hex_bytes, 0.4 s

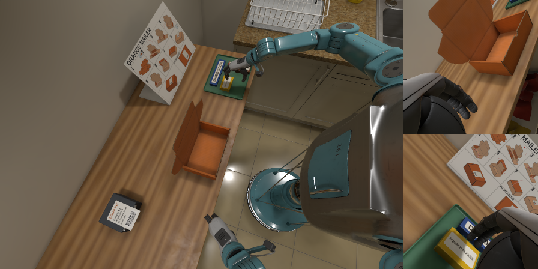R 118 782 626, 0 100 0, -95 0 31, 67, tips 15 6 124, 21 88 125, 4 88 126. L 14 710 -51, 0 100 0, 67 0 -74, 40, tips 15 -20 124, 21 -74 126, 4 -74 125. Base. Camera 1762, -6 92 38, 100 7 0

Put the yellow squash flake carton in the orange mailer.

8008008008008008004D28008008008008008008008008008008008008008008009688008008008008008008008008008818077F6
